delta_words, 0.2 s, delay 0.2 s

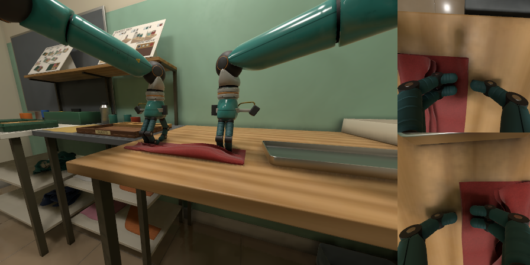R 83 123 382, 0 100 -1, -33 -1 -95, 20, tips 0 -19 129, 12 18 130, -12 18 130. L -147 123 461, -1 100 0, 32 0 95, 20, tips 0 19 129, 12 -18 130, -12 -18 130. Base. Camera 122, 0 18 98, 100 0 0

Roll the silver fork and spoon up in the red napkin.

R down 3 tipaway 0 close 9t500505500i500496500m500496501 L down 2 close 9t500495500i500504501m500504501 B500500500
